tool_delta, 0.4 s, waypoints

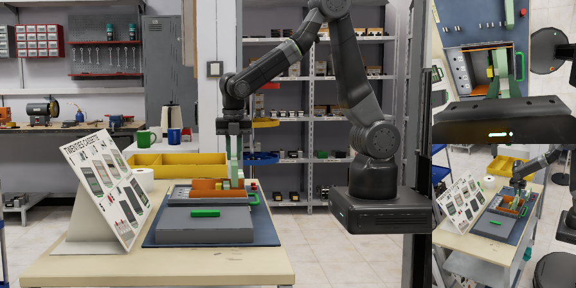R 53 235 1400, 0 99 10, 100 0 -1, 19. Base. Camera 413, 0 14 99, 100 1 0

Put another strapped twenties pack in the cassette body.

R500500504500500500481
